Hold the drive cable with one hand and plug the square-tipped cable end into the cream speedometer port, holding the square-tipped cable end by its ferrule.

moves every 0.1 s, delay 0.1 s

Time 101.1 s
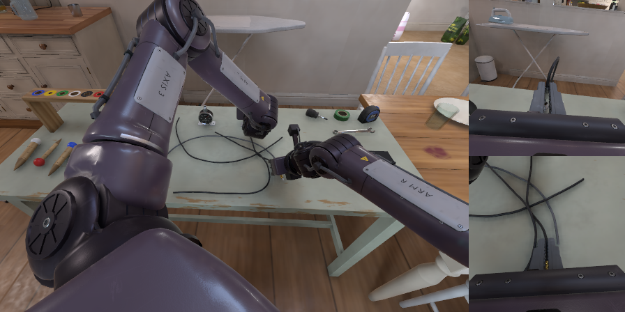C546 R534631364481578560596500529004e578556256 L514606426498518598600500502007e475525342

hold
L500498499501499500500
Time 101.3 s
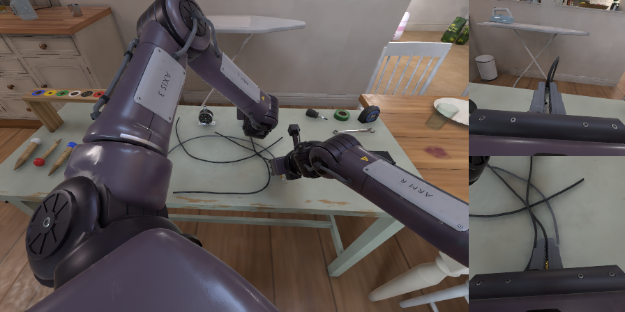C546 R534631364481578560596500529004e578556256 L514606426498518598600499503007e475526342

hold
L500499498500499500500
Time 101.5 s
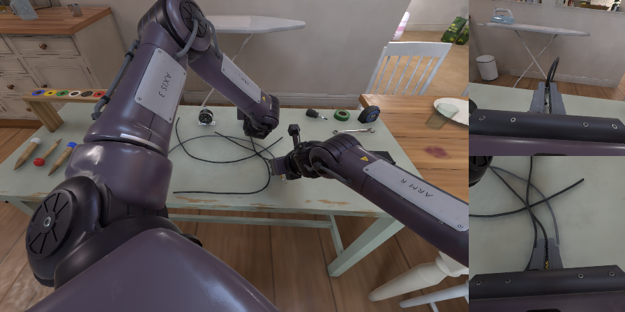C546 R534631364481578560596500529004e578556256 L514606426497517598600500503007e475526342

hold
L499498498500499500500
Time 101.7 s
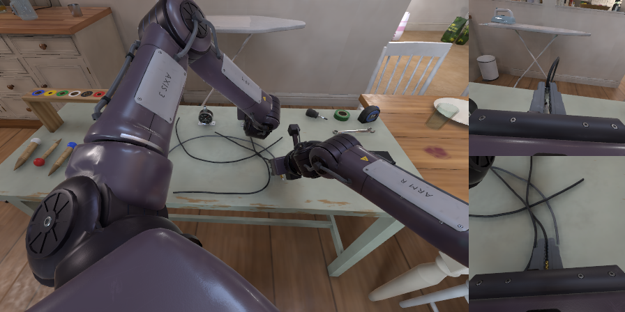C546 R534631364481578560596500529004e578556256 L514606426496518598600500504007e475527342

hold
L500499498500499500500
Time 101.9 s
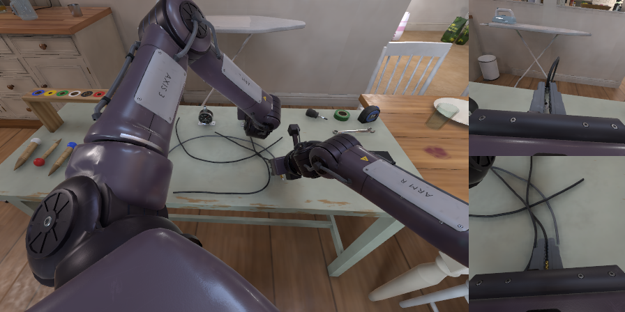C546 R534631364481578560596500529004e578556256 L514606426496518598600500505007e475527342

hold
hold
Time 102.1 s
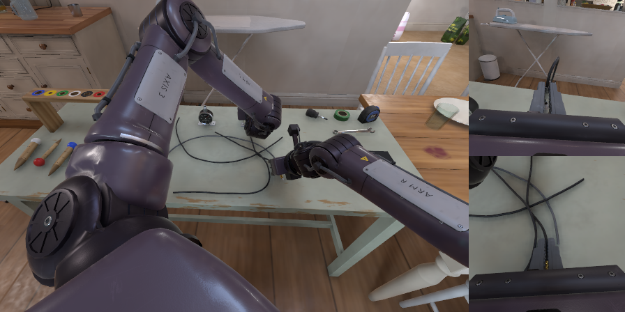C546 R534631364481578560596500529004e578556256 L514606426495518598600500505007e475527343

L500498498501499500500
hold
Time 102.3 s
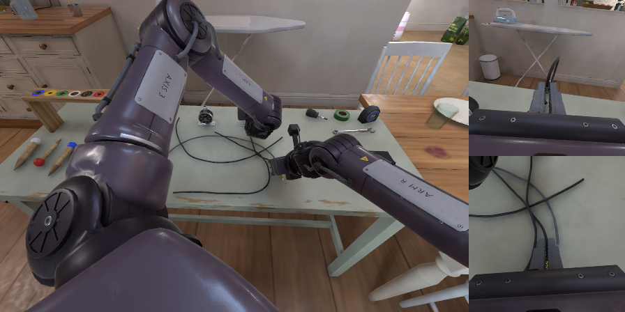C546 R534631364481578560596500529004e578556256 L514606426495518598600500505007e475527343

L500499499500499500500
hold
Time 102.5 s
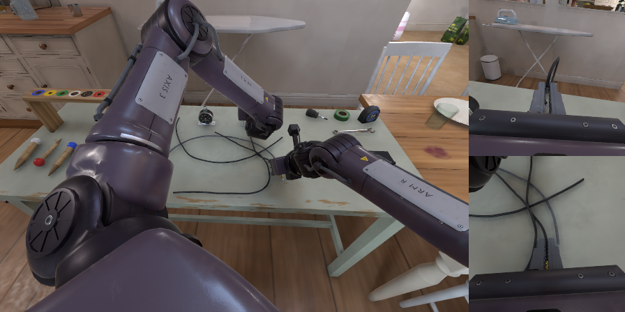C546 R534631364481578560596500529004e578556256 L514606426494517598600500506007e475528343

L500501498
L500502498
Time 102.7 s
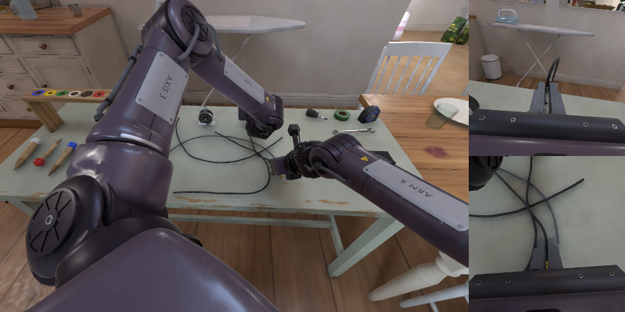C546 R534631364481578560596500529004e578556256 L514606426493518598600500507007e476528343

L500503498
L500503498
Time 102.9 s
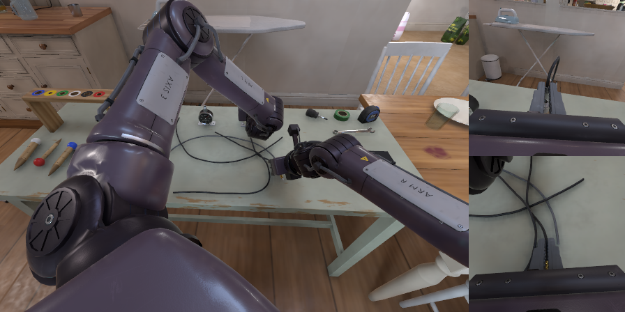C546 R534631364481578560596500529004e578556256 L514607426493518598600500507007e476529343

L500502498
L500502498
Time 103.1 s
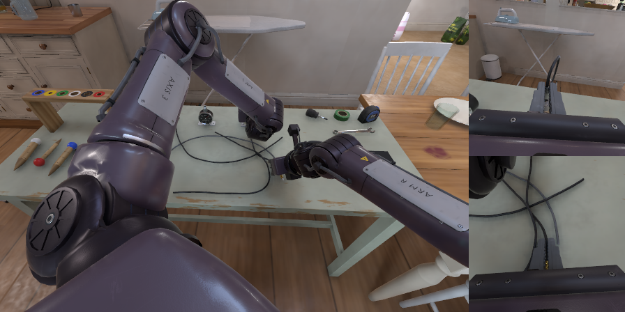C546 R534631364481578560596500529004e578556256 L514608426493517598600500507007e476530343

L499502498
L499502498
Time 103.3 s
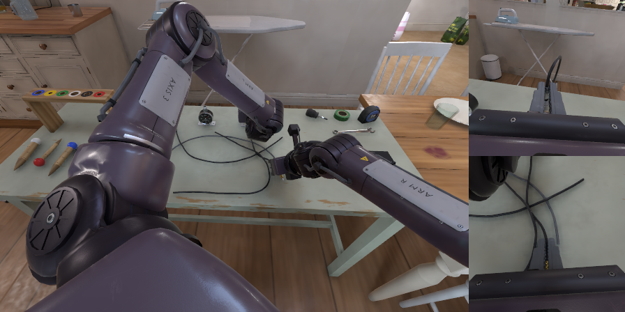C546 R534631364481578560596500529004e578556256 L514608426493517598600500507007e477530343

hold
hold
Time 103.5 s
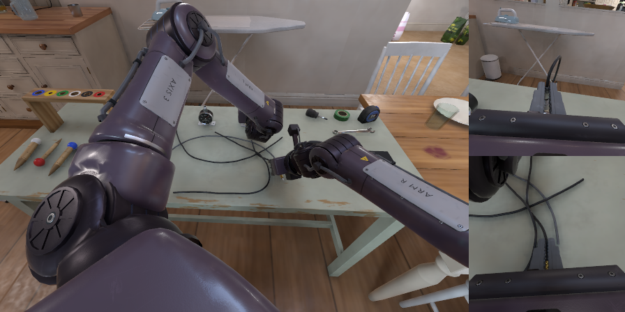C546 R534631364481578560596500529004e578556256 L514609426494517598600499507007e477530343

hold
L500501498
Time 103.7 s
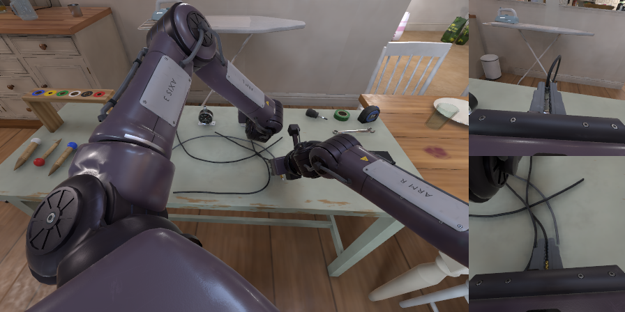C546 R534631364481578560596500529004e578556256 L514609426494517598600499507007e477530343

hold
L499501498
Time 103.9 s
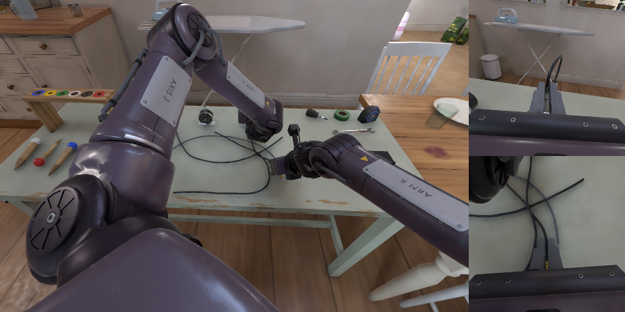C546 R534631364481578560596500529004e578556256 L514609426493517598600500507007e477530344

L499502498
hold
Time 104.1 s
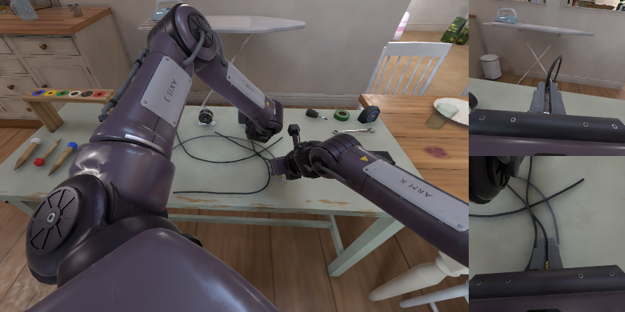C546 R534631364481578560596500529004e578556256 L514609426494517598600499507007e477531344

L499503498
hold
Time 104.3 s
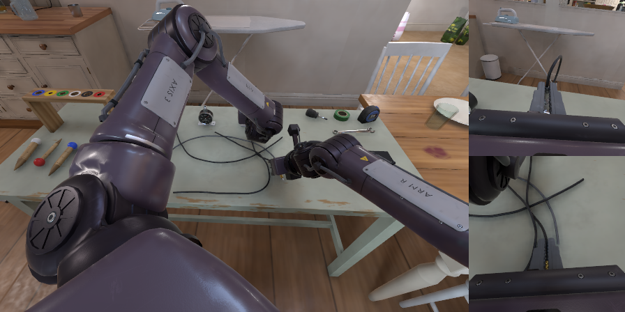C546 R534631364481578560596500529004e578556256 L514609426494517598600499507007e477531344

L500504498
hold
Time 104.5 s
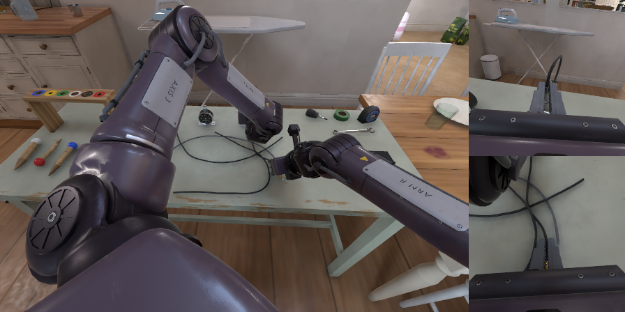C546 R534631364481578560596500529004e578556257 L514610426494516598600499507007e477531344

L499504498
L499504499
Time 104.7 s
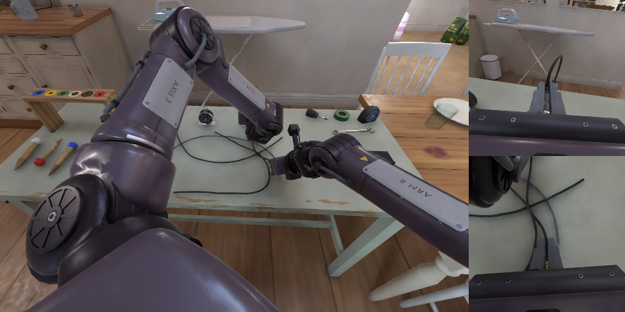C546 R534631364481578560596500529004e578556257 L514610426493516598600500507007e478532344

L499505499
Le511501498
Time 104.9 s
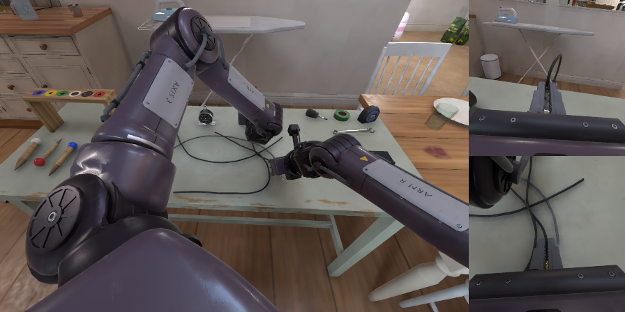C546 R534631364481578560596500529004e578556257 L514611426494517598600499507007e478532344

L499502498e515498496
L499503498e512500497
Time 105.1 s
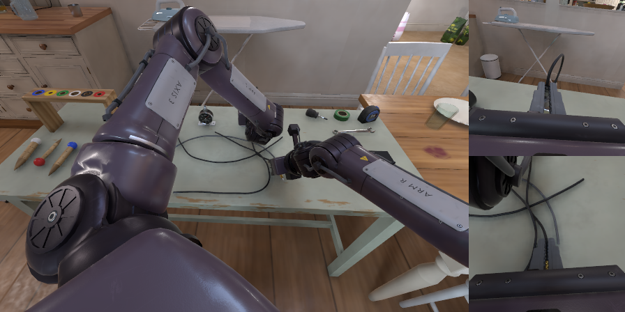C546 R534630364481578560596500529004e578556257 L514611426494517598600499507007e479531344

Le507502499
hold
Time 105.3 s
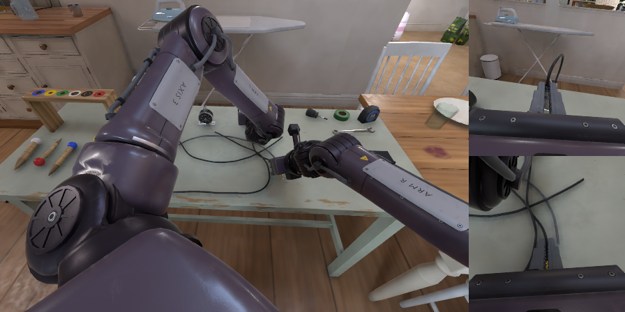C546 R534630364481578560596500529004e578556257 L514611426494516598600500507007e482531343

hold
hold
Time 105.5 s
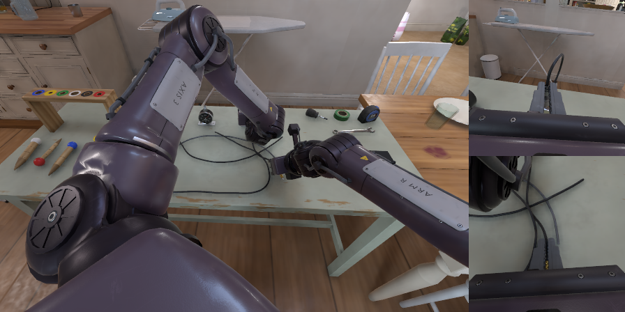C546 R534630364481578560596500529004e578556257 L514611426494516598600499507007e482531343

L499502499
L499501499e496503502
L499499499e492503503
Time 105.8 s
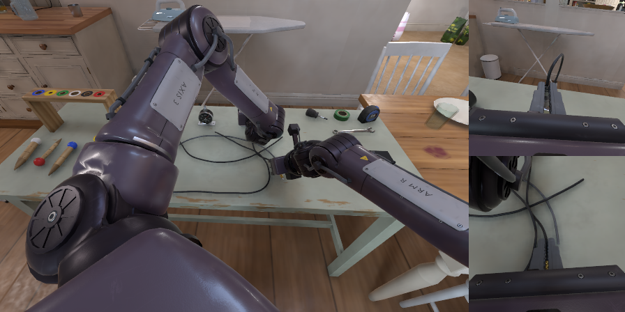C546 R534630364481578560596500529004e578556257 L514611426494516598600499507007e482531343

L499498499e492503503
Le498502501
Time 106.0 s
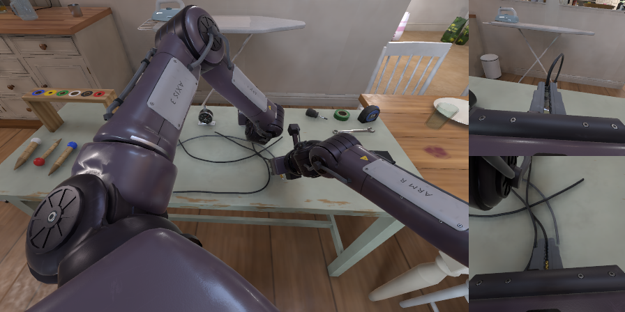C546 R534630364481578560596500529004e578556257 L514611426494517598600500507007e480531343

hold
hold
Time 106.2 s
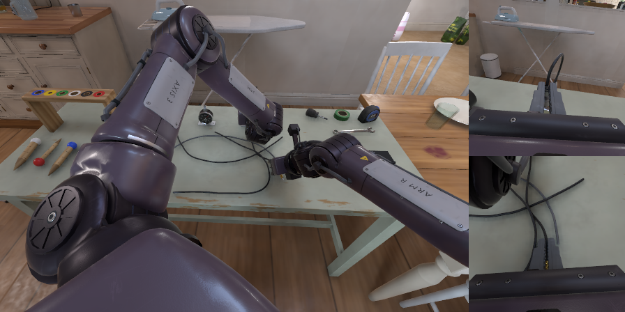C546 R534630364482578560596500529004e578556256 L514611426494518598600499507007e479531343

hold
hold
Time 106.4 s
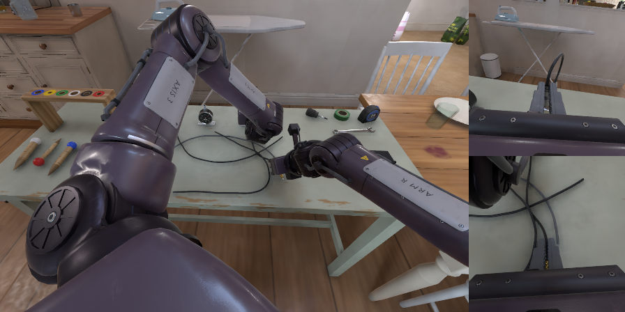C546 R534630364481578560596500529004e578556256 L513611426494518598600500507007e479531343

hold
R500504498 L500499498500500500521
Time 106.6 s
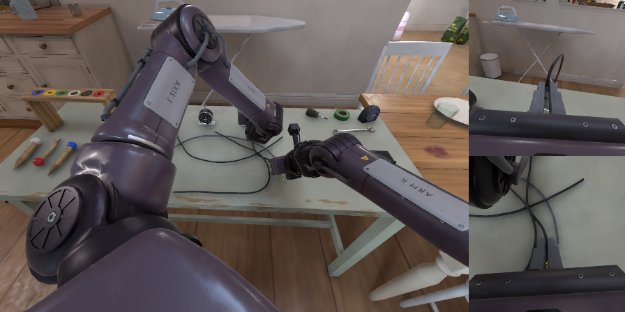C546 R534630364481578560596500529004e578556256 L513611426494518598600500507007e479531343

R500508498
R499510499
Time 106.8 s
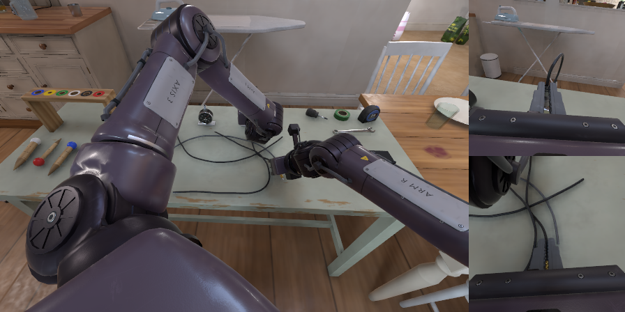C546 R534631364482578560596500529004e578556256 L513611426494518598600499507007e479531343

R499509499
R499505499 L500499499
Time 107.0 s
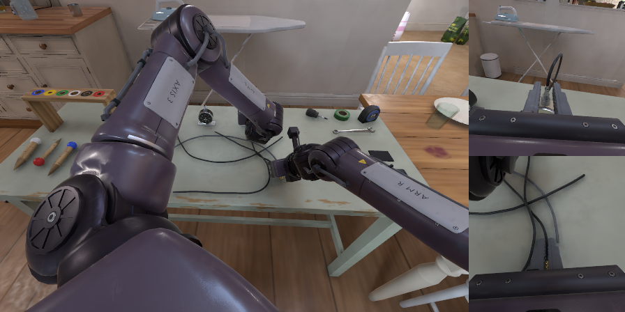C546 R534633364482578560596500529004e578558256 L513611426494518598600500507026e479531343

hold
hold
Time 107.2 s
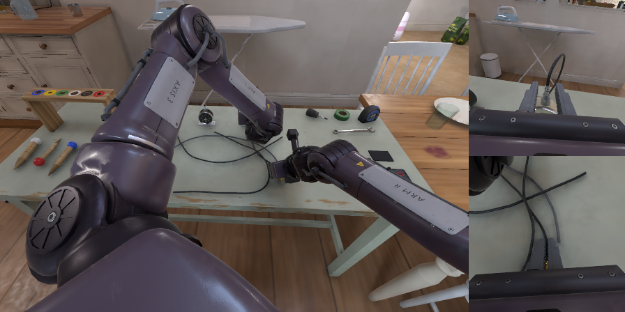C546 R534634364481578560596500529004e578558257 L514611426494518598600500507028e479531343

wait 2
R500501499500500500522 L500498490
L501495480
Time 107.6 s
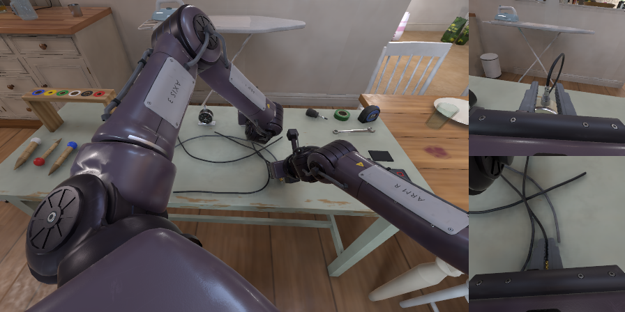C546 R534634364481577560596500529004e578559257 L514611426494518598600500507028e479531343

L502490470498502500500
R500500498 L503485465496506500500
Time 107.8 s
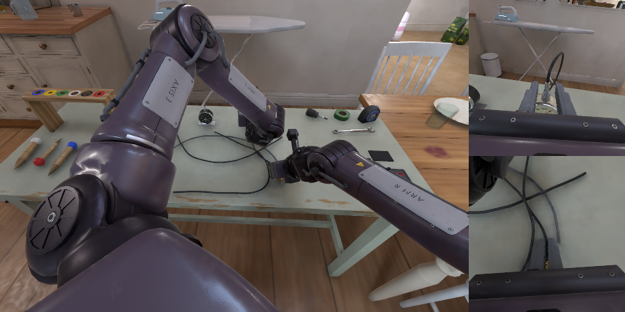C546 R533634364481577560596500529004e578559257 L514610423494518598600500506028e478531344

R504493498 L503480466494509501500e476470492
R505484496 L505479470492511501500e472463486
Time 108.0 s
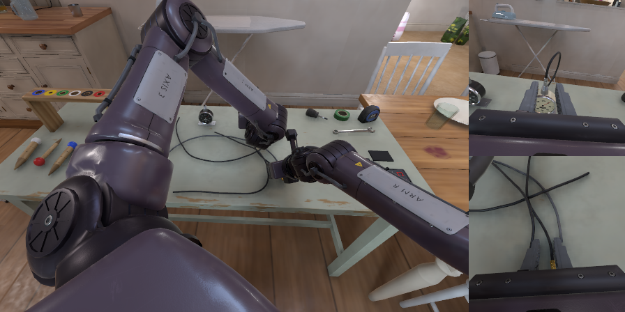C546 R533634364481577560596501529022e577559257 L515608416496520598600500504028e474526343

R502472492 L504482475492510501500e476467484
R502464488 L502486481495507501500
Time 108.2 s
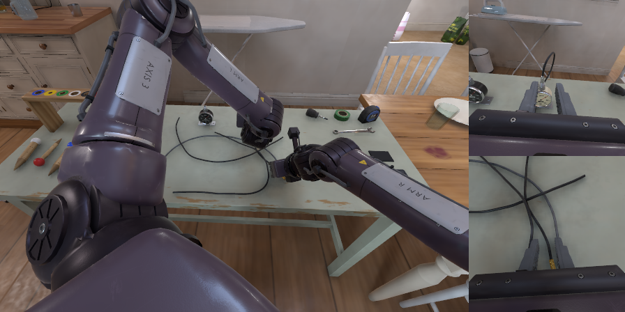C546 R534633364482578560596500529026e579557256 L515604409504525597600500496028e468519339

R504463486 L501492490497504500500
R504466486
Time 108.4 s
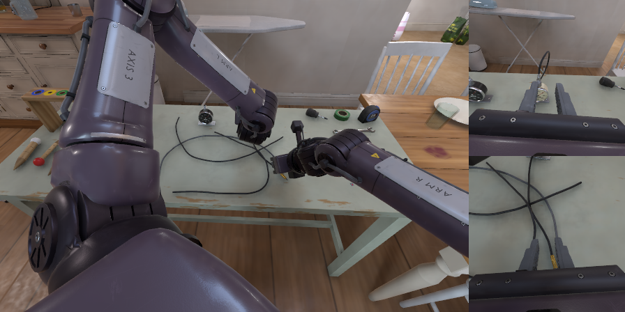C546 R535624361482577561596500529026e582552254 L516600404511531594599500488028e464513336

R503474489 L500499499500500500500
R501481492
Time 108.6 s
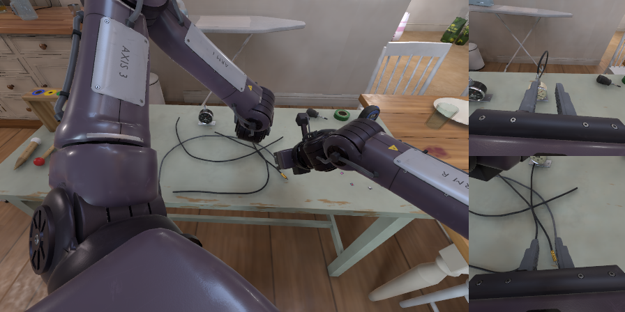C546 R536616358482577561596500529026e585548252 L517599404513532594599500487028e463511336

R500490495
hold
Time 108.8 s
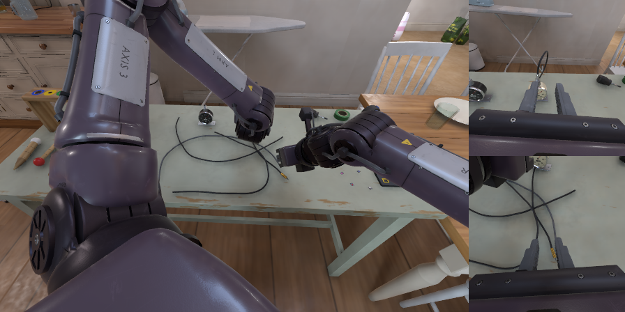C546 R536612357481577560596500529026e587546251 L516599403512532594599500487028e463512336

hold
hold
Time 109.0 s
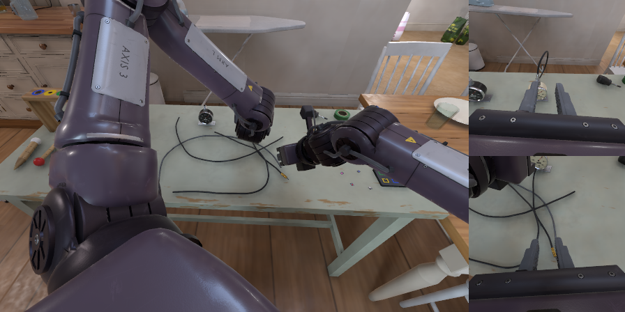C546 R536611357481577560596500529026e587546251 L516599403512532594599500487028e463512336

hold
hold
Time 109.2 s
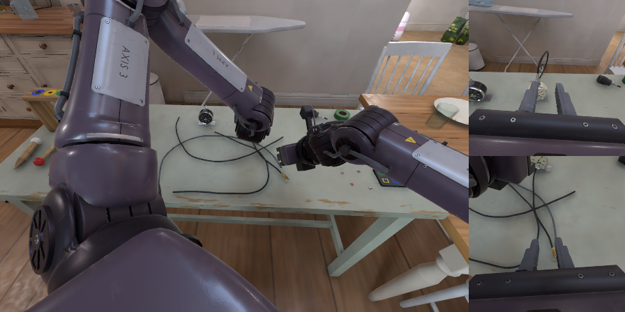C546 R536611357481578560596500529026e587546251 L516599403512532594599500487028e463512336

hold
hold
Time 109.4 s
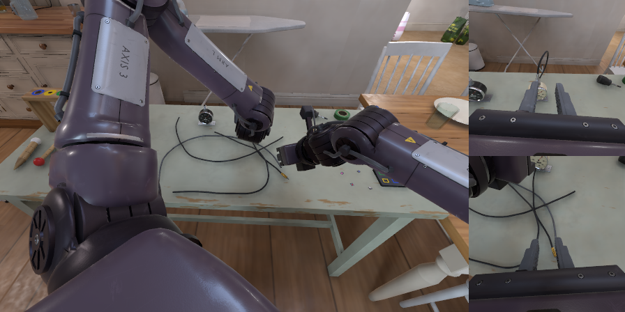C546 R536611357481578560596500529026e587546251 L516599403512532594599500487028e463512336

hold
hold
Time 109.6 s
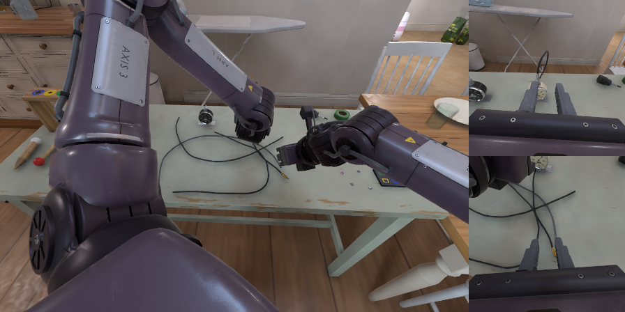C546 R536611357481578560596500529026e587546251 L516599403512532594599500487028e463512336

hold
hold
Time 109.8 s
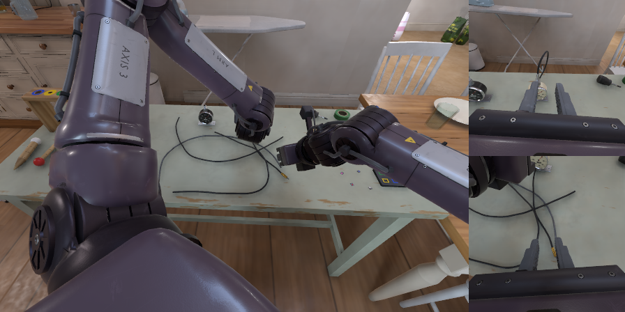C546 R536612357481578560596500529026e587546251 L516599403512532594599500487028e463512336

hold
hold
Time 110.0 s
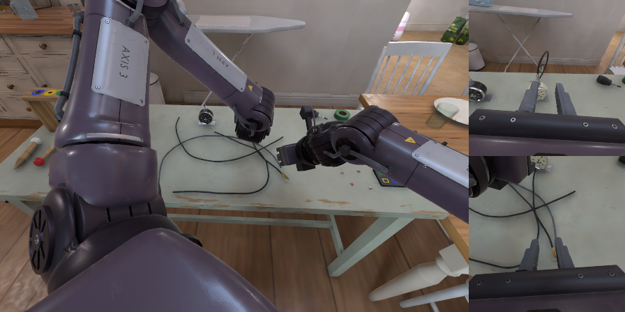C546 R536612357481578560596500529026e587546251 L516599403512532594599500487028e463512336

hold
hold
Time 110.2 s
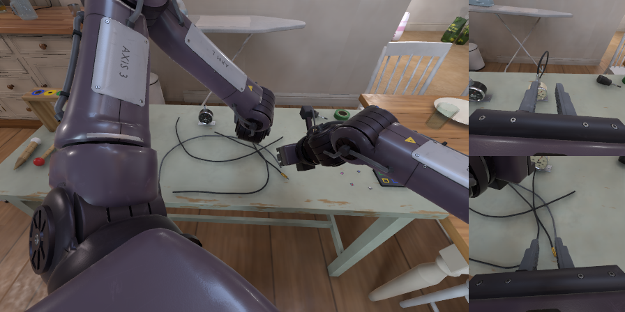C546 R536612357481578560596500529026e587546251 L516599403512532594599500487028e463512336

done
